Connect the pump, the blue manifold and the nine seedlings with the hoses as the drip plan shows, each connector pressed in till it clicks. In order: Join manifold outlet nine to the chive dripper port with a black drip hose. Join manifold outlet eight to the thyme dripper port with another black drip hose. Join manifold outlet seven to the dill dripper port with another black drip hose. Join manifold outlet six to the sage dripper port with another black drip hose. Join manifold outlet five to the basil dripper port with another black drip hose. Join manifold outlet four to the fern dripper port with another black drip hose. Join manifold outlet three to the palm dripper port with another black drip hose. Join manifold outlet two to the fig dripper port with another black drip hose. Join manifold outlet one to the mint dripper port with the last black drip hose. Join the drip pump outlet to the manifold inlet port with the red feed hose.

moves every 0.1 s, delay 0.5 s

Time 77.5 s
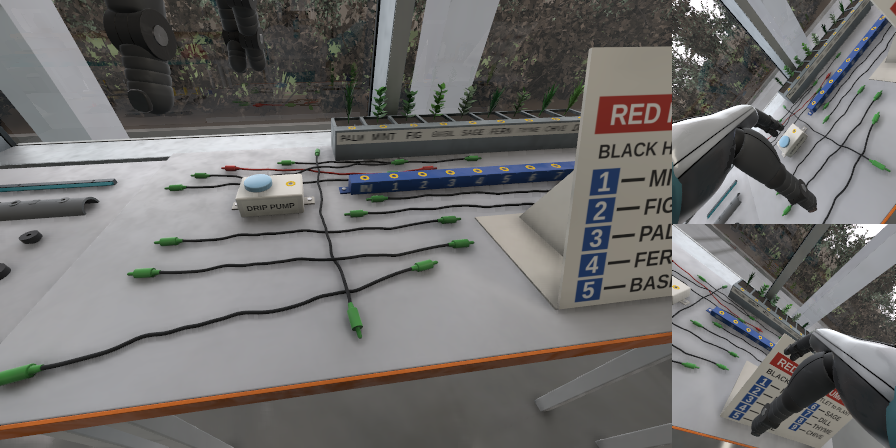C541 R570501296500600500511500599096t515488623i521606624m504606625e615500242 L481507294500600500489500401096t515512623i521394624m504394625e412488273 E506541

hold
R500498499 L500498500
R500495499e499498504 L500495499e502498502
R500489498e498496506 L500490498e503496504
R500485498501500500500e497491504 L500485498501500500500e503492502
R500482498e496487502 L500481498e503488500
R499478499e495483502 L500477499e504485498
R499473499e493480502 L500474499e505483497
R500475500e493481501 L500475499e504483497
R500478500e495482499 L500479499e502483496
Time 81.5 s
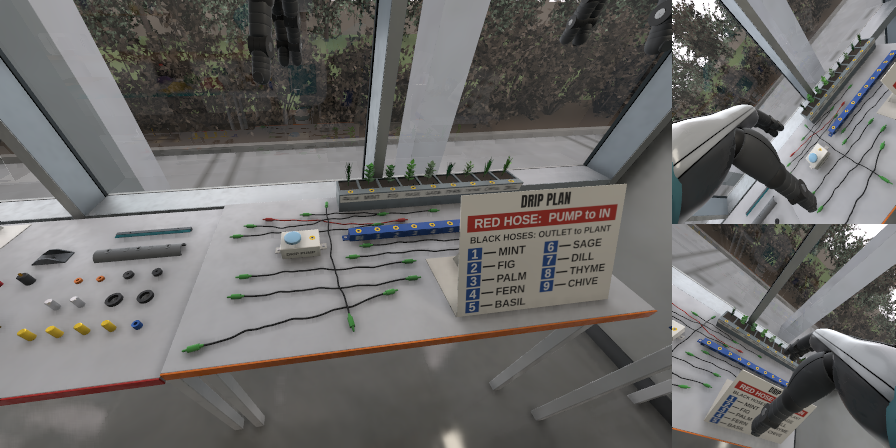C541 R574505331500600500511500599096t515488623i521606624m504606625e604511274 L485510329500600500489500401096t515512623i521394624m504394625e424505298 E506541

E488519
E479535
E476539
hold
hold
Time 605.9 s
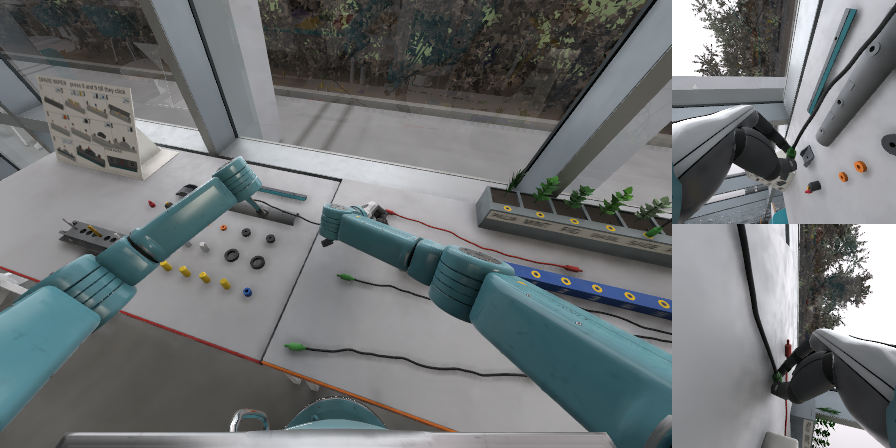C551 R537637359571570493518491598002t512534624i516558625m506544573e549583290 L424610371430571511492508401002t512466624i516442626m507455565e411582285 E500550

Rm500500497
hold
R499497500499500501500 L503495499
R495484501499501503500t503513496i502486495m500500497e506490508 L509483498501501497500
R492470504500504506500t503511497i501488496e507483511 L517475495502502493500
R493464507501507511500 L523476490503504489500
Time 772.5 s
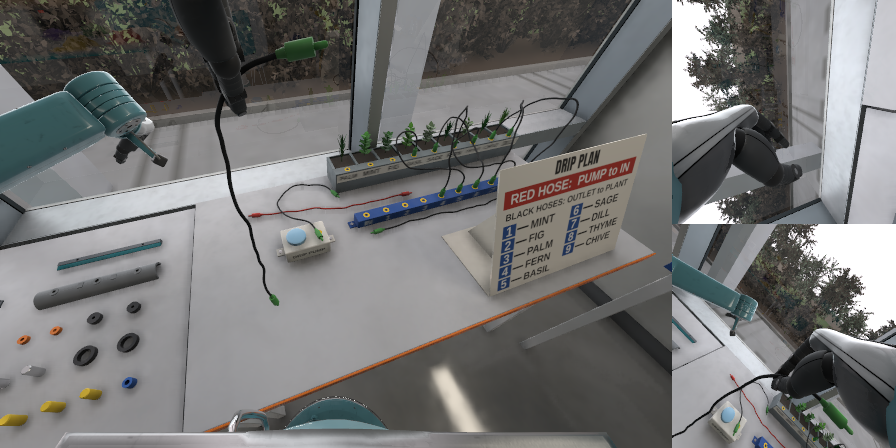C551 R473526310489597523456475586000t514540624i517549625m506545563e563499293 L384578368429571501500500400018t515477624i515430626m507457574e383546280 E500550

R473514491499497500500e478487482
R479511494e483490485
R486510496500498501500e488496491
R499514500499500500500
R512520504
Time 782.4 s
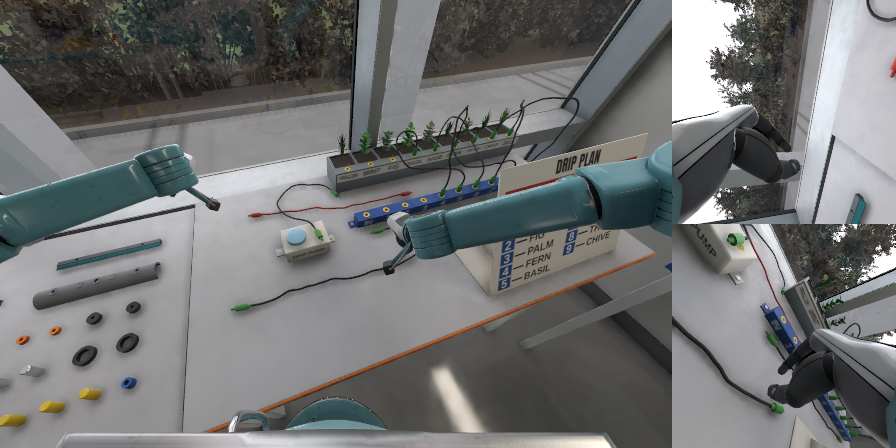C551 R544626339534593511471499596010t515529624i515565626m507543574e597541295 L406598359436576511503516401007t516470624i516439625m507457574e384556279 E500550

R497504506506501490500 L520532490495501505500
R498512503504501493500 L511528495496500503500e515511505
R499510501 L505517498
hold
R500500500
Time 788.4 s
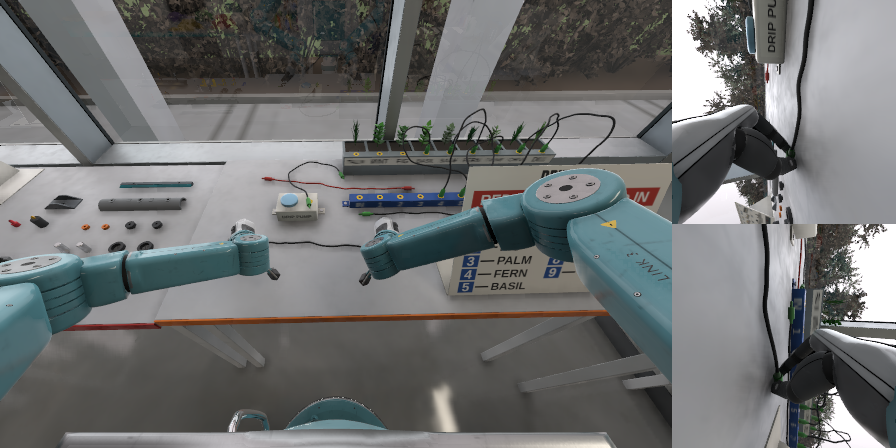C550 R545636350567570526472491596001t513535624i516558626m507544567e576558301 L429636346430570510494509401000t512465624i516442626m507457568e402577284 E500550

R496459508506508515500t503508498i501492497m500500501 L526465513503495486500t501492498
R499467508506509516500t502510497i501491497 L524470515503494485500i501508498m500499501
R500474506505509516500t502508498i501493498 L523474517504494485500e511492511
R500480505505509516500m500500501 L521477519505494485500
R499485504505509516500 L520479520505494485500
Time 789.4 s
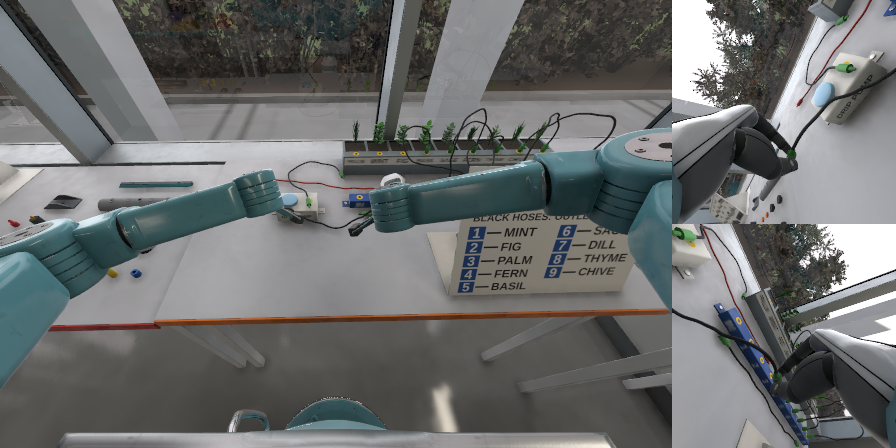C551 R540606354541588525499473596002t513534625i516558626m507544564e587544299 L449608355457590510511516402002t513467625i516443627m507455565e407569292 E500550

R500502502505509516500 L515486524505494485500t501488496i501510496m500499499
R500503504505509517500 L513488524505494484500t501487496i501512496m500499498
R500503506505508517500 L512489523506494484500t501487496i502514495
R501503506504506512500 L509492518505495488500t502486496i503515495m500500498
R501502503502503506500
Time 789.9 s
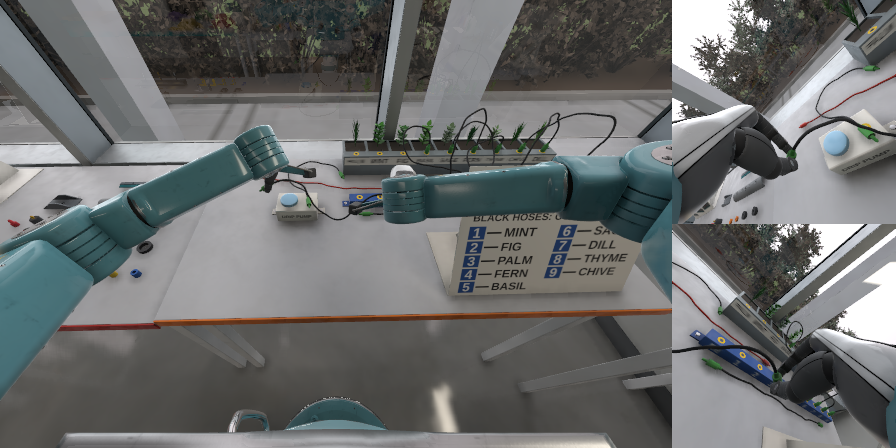C551 R539603355519594529524467591002t513534625i516558626m507544565e592546297 L459599367483598514527518405002t513467625i516443626m507456566e414567295 E500550

L501499502501499499500t501490497i501511496
Lt501493498i500508497
Rt500507498m500500501 Lm500500502
hold
Li501508498 B501502498
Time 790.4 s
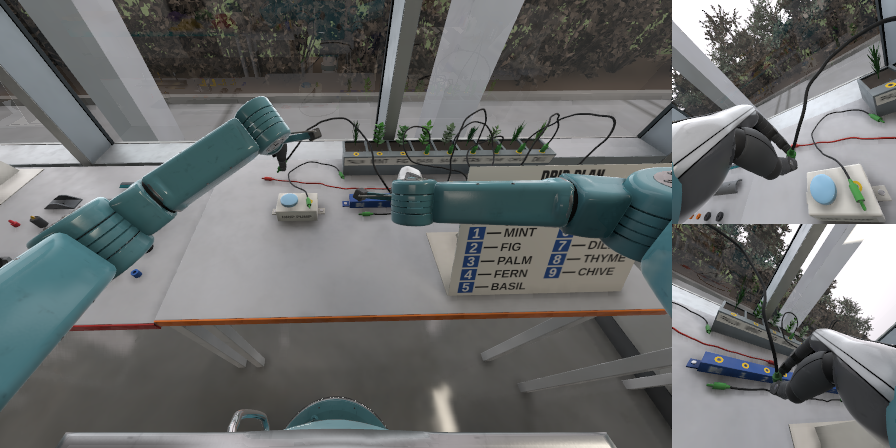C551 R538604358497593536546470583002t513534625i516558626m507544565e595552294 L467593380507597521542517411002t513466624i516443626m507455564e421567298 E500550

B503510489
B507522475
R498500501 B511533461
Lm499501501 B515543449
B517551440
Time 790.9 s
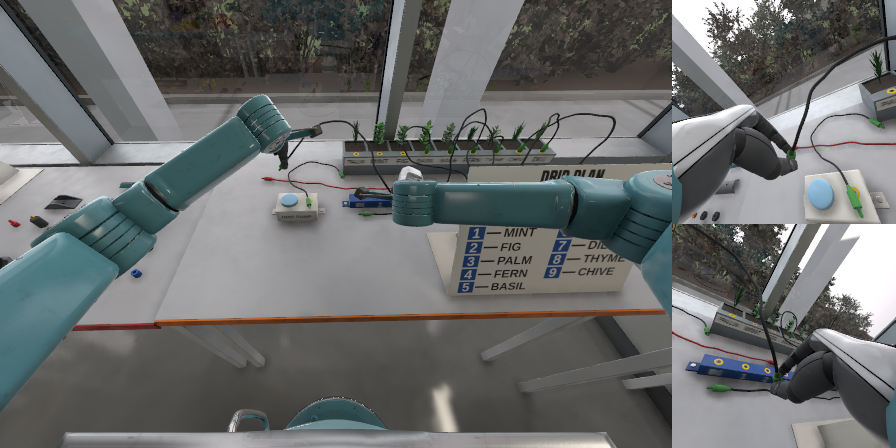C551 R538605358496593536547470583002t513534625i516558626m507544566e596553294 L467593380508597522543517411002t513466625i516443626m507455564e421567298 E500550

B519556434
B521557431
B521557432
B519554436
B517548442
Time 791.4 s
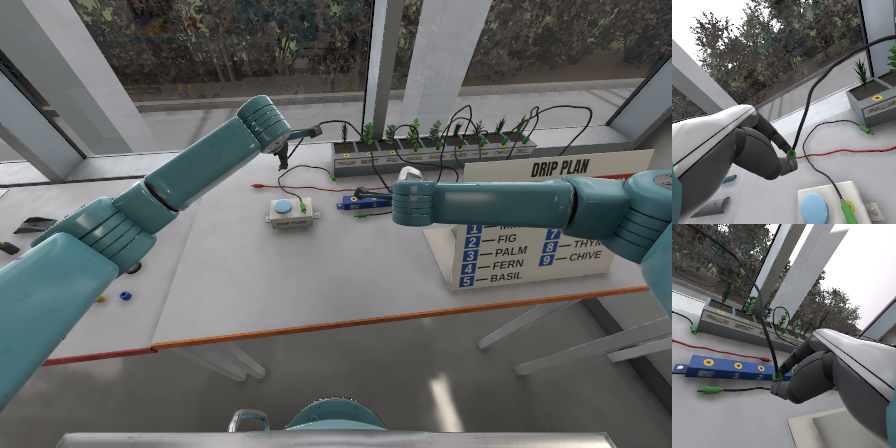C550 R538605358495593536547470583002t512534625i516558626m507544566e595553294 L467593380508597522543517411002t513466625i516442626m507455565e421567298 E500550

B514539452
B510529464
B506518478
hold
hold
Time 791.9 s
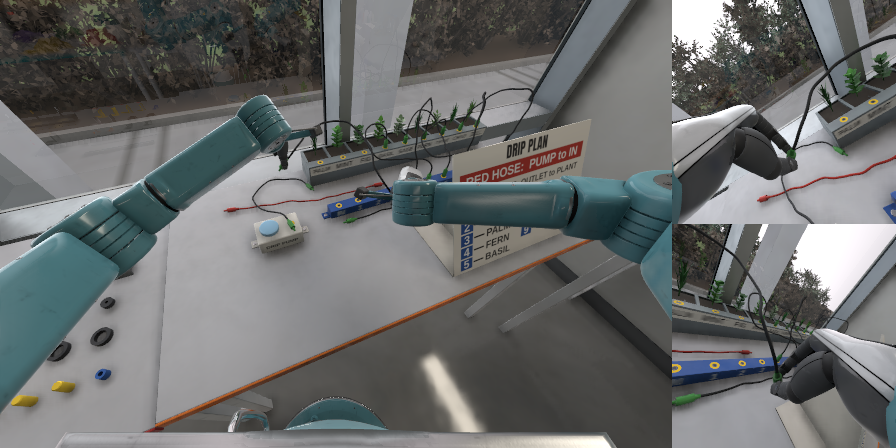C551 R538605358496593536547470583002t512534625i516558626m507544566e596553294 L467593380508597522543517411002t513466625i516443626m506456566e422567298 E500550

hold
hold
hold
hold
hold
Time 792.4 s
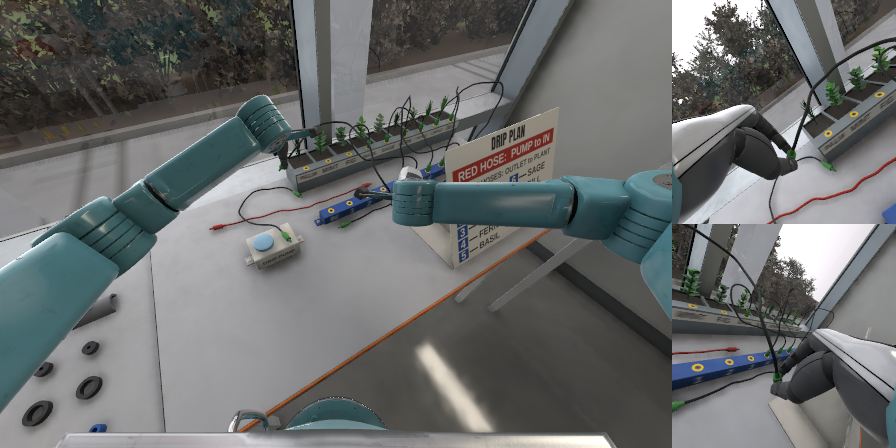C551 R538605358496593536547470583002t512534625i516558626m507544566e596553294 L467593380508597522543517411002t513466625i516443626m506456566e422567298 E500550

hold
R501501506502504506500 L504498509502497494500
R502503513504507513500 L507496518504495488500
R504504518504509516500 L509496522505494485500
R504504521504509516500t502508498i501491497 L508498522506493484500t501491498i502509497
R504503526505509516500t502509497i501490496m500500499 L505501521506493484500t501490497i502511496m500499499
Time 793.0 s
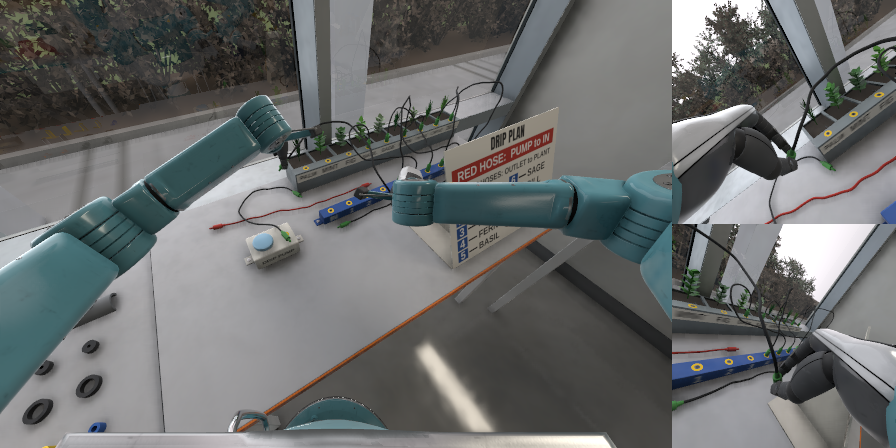C551 R538605358496593536547470583002t512534625i516558626m507544566e595553294 L467593380508597522543517411002t513466625i516443626m506456566e421567298 E500550

R504504531505509516500t502511497i502488496m500500498e495507501 L503504521506493484500t501489497i502512496m500499498
R505505536504509516500t502512496i502488496e491506503 L502507521507493485500t501487496i502512496
R506506539504509516500t502514496i502487496m500500498e487509504 L502511520507493485500t502486496i502513496m500500498
R505512539504509516500e483513504 L502517519507494485500t502485495i502514495
R504519536504509514500i502486495e478515504 L502523518506494486500
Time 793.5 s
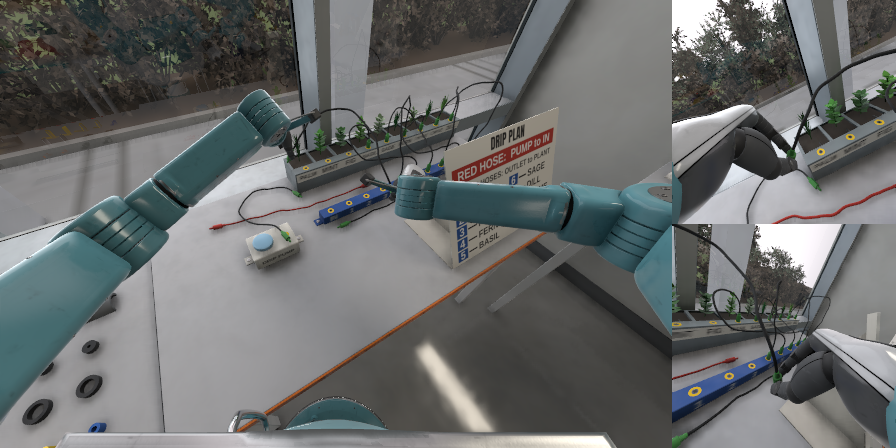C551 R539606365481589542562477575002t512534625i516558626m507544566e596557293 L471591389525592530553513416002t513466625i516443626m506456566e426567299 E500550

R502524526504507511500e478515503 L503528514504495489500t503486496
R499525516503504507500 L504527509503497493500
R499517507 L503517503502499497500
R500506502501501501500 Lt503488497i502512496
Rt503512497i502488496m500501499 L500500500t502491498i501508498
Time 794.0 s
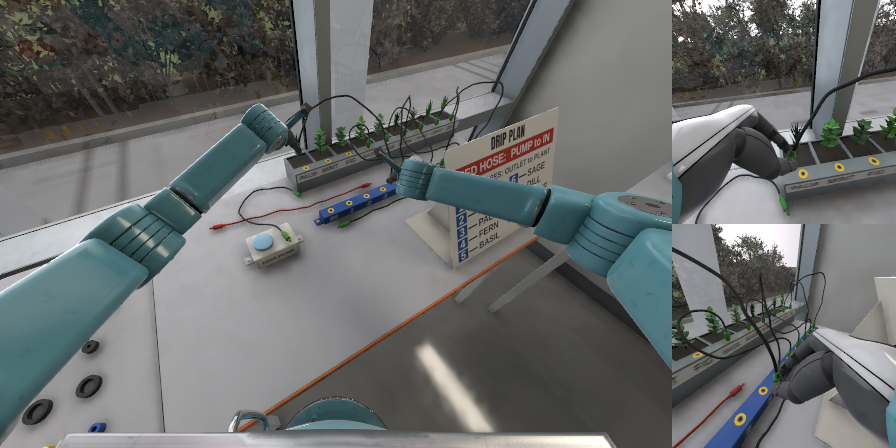C551 R541609384465577553578493562002t512534624i516557626m507545564e590562294 L473595400545578543566504425002t512466624i516443626m506455563e431571298 E500550

R500500499t502508498i501492497 Lt502493498i501506498m500500501
Rt502507499i501493498m500500501 Lt502492498i501507498m500500502
Rt502508498m500499502 Li501508497
R498504503498500500500t503511497i502490497 L501503503500500497500t502489497i501510496
R497509508495500500500m499500500 L502508506499500492500m500500499
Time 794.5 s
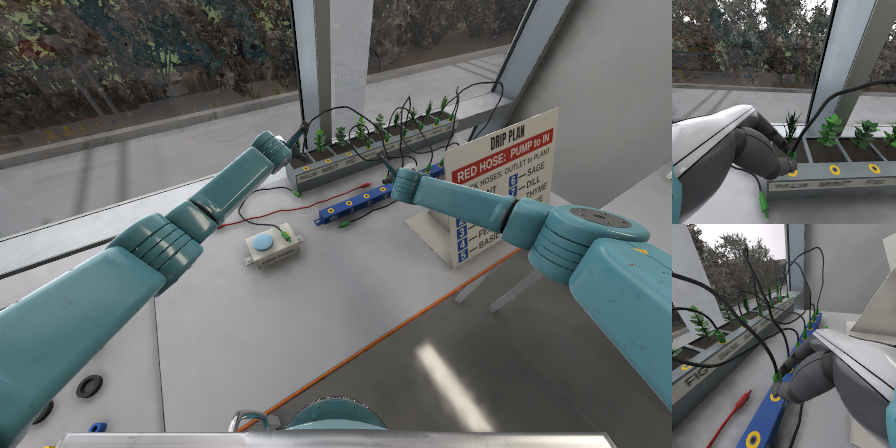C551 R541618393460571559583500556002t512534624i516557626m507545563e583568295 L475606405551571549569500428002t512466625i516444626m506455563e436574297 E500550

R497511509495500499500m500500499 L502510506499500492500i502510497
R498510505497500499500t502510497i501489496 L501509504500500495500m500500498
R499508502m500500499 L501508501500500498500
R500507500 L500508500
R500506500i502490497 L499507500
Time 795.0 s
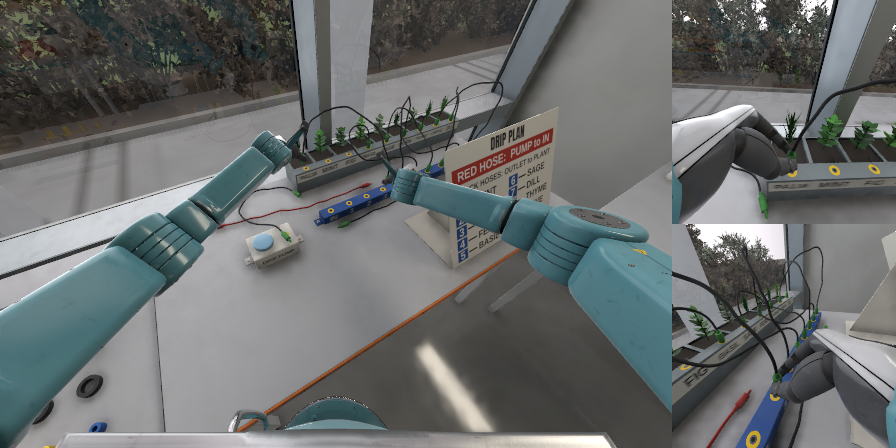C551 R541619393460571558583501556002t512534625i516557626m507545564e582568295 L475606405552570549569499428002t512466625i516443626m506455565e436574297 E500550

R500506500 L499506500
R500505500 L500506500
R500506500499500500500t502512497i502489496 L500506500t502488497
Rt502514496i502487495 L500506500t502486496i501512496
Rt502516495i502485494 Lt503485495i502514495
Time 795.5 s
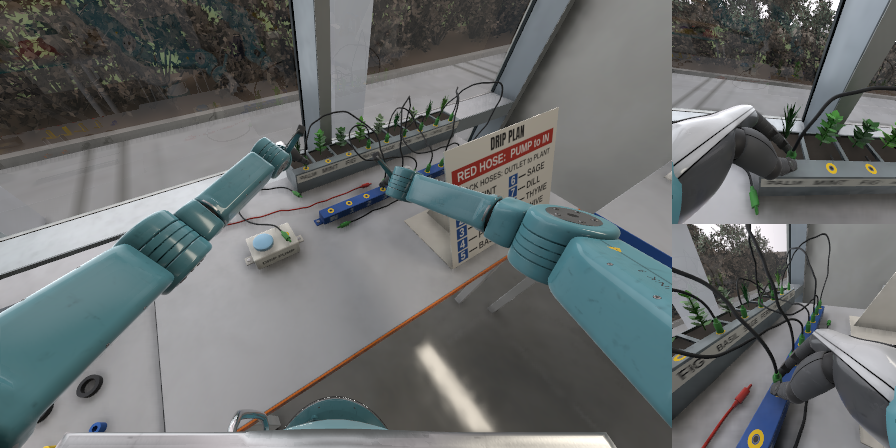C551 R540624395461574555583503556002t512533625i516557626m506545563e576569297 L476611407558566548569492428002t512466625i516443626m506455563e439573298 E500550

Rt502518494i502484493 Lt502483494i502516494
Rt502520493i502482493 Lt502481494i503518493
Rt502521492i502481492 Lt502480493i503520492
R500505500t502525490i503477489 L500505500t503475490i504525489
R500508500t503527489i505474488 L500509500t504473488i505527487
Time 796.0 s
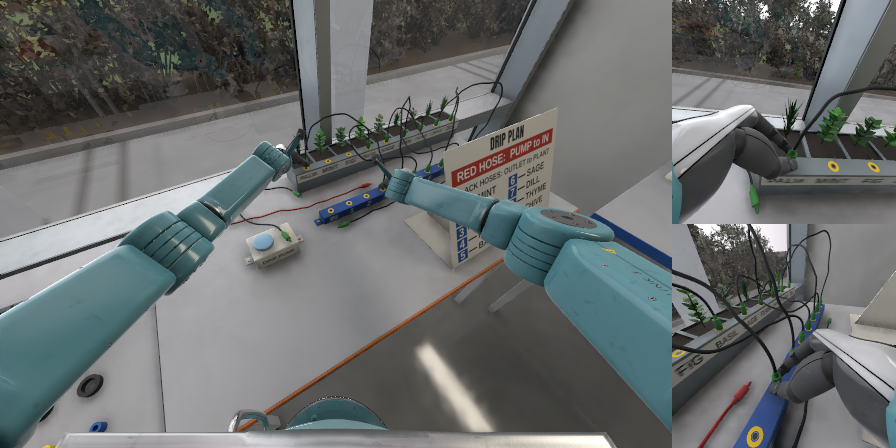C550 R540626396461574554583503556002t514534625i517557626m506545563e575570297 L476612407558566549569493428002t513466625i516443626m506455563e440573298 E500550

R500510500 L499512500
R501509500 Lt504473489
R501507500 L500508500
R501503501 L501504500
R501501501t502518494i502482493 L501500501t502482494i503518493
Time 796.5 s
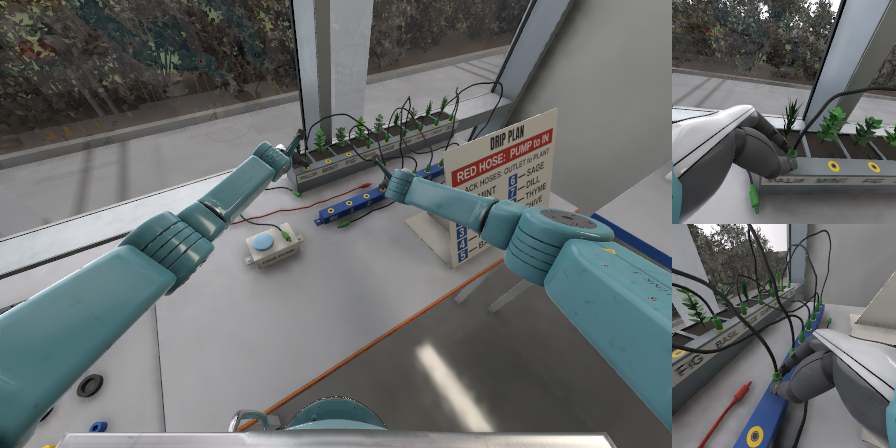C550 R540626396461574554583503556001t513534624i516557626m506545563e575570297 L476612407558566549569493428001t513465624i517443626m506455563e440573298 E500550

R501501501t501504499i501496499 Lt501496499i501504499
Rt500499500i500501500 Lt501500500i500499500
Rt501499500i501501500 Lt501501500i500499500
Rt500499500i500502500 Lt501502500i500498500
Rt500498500i500502500 L500500500t500502500
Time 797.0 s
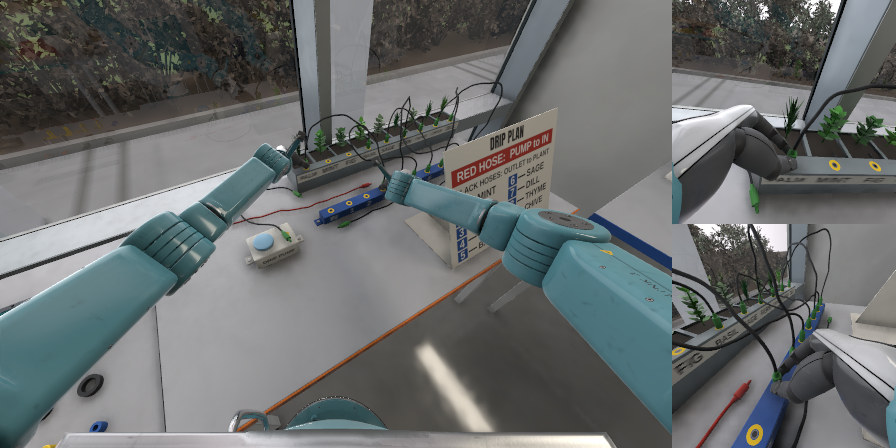C550 R540626396461574554583503556001t513535624i517557626m506545563e575570297 L476613407558565549569493428001t513465624i516444626m506455563e441574298 E500550

Rt500495499i499506499m500500502 Lt501506499i499492499m500500502
Rt502495499m500499505 Lt501505500i499493499m500500504
Rt502498500m500499504 Lt501502500i499495499m500501504
Rt501501500i499501500m500499507 Lt501499500i500499500m500501507
Lt501498500m500500504
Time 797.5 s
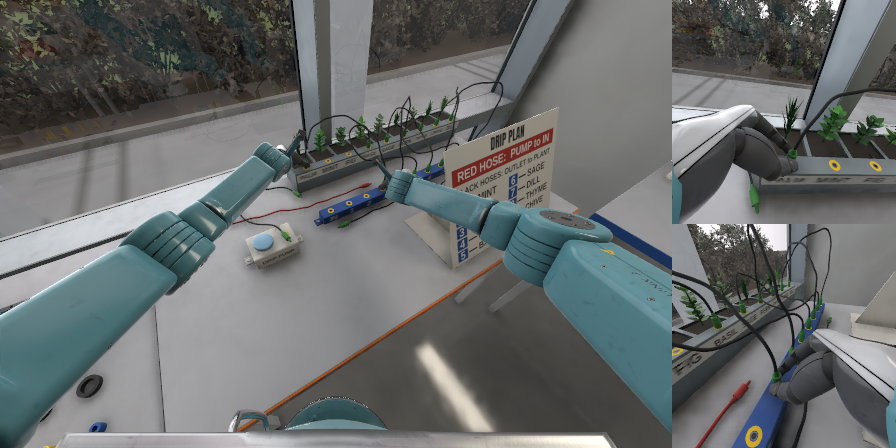C551 R540626396461574554583503556005t513532625i517559626m506545563e575570296 L476613407558566548569492428005t513468625i516442626m506455563e441573297 E500550

Rt500501500m500500505 Li500501500m500499504
Lm500500502
Rm500500502 Lm500500502
Lm500500502
R500499500 Lm500500502
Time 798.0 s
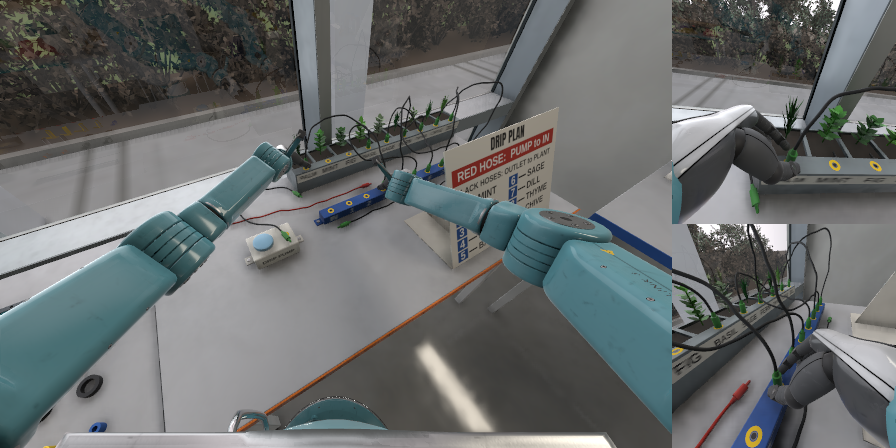C551 R540627396461575554583503556011t515528624i516565625m506543568e575570296 L476613407557566548569492428011t514472624i515435625m506456568e440573297 E500550

R500494500 L501496500
R500486500 L502489501
R500486500 L501489501m500500501
hold
L500499500
Lt500499500i500501500
R500500500t500504500i500495500 Lt500495500i500505500
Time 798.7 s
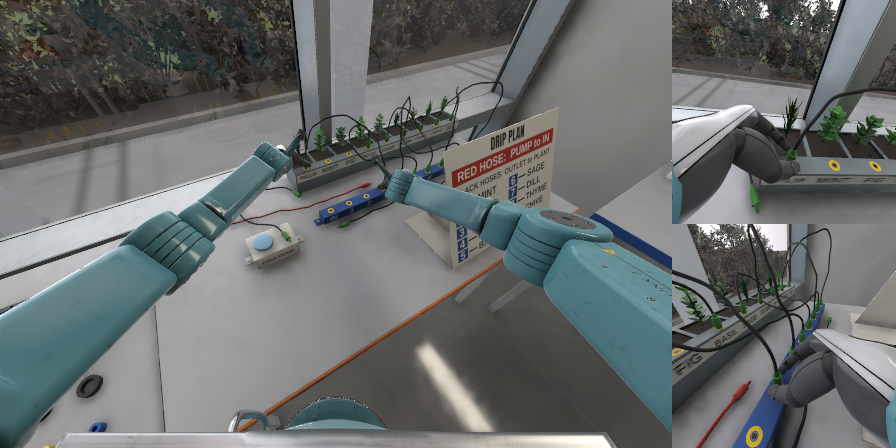C551 R540626395461574554583503556010t515529624i515564625m506543574e575570296 L476612407558566548569492428010t515471624i515435625m506456574e440573297 E500550

hold
Rt500504500i500495500 Lt500495500i500505500
Rt501504500i501495500 Lt500496500i500505500
Rt500504500 Lt500498499i500502499
Lt501486496i502514495m500500498
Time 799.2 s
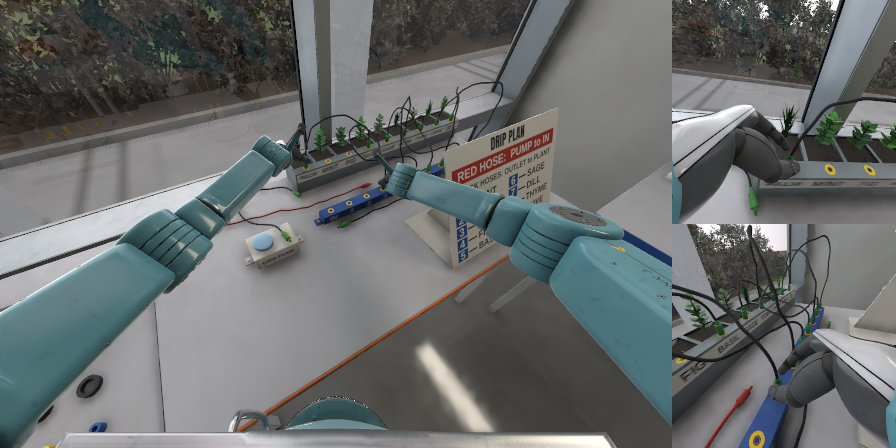C551 R540622396461574554583503556009t515529624i515564625m506543574e577568297 L476609407558566548569492428009t515471624i515436625m506456574e440573298 E500550

Rt501504499i501494498 Lt500498500i500501500m499500500
Rt501514495i502485494m500500498 Lt501490497i502511497m500500499
Rt503522491i504478490m500500497 Lt503477490i505523489m500500497
Ri504478490m500500497 Lt504469485i506530484
R500501499i504479491m500500497 L499502500t503475489i505524488m500500497
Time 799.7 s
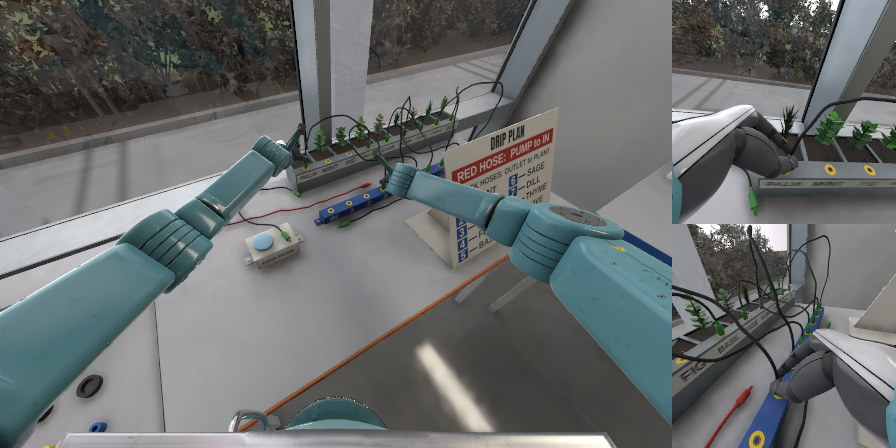C551 R540622396461574554583503556000t515535624i516557626m506543574e577568297 L476609407558566548569492428000t515464624i516443625m506456574e440573298 E500550

R501503498t502519492i504480491m500500497 L498504499t502479491i504521490m500500497
R501506498t502518493i503482492m500500497e502500500 L498508498t502482493i503518492m500500497
R501508499t502516494i503484493m500500497 L498511499t501486495i502515494m500500497
R501509500t501513496i502487495m500500497 L498511500t500488496i500512495m500500497
Rt500511496i501488495m500500497 Lt498489496i497510496m500500497
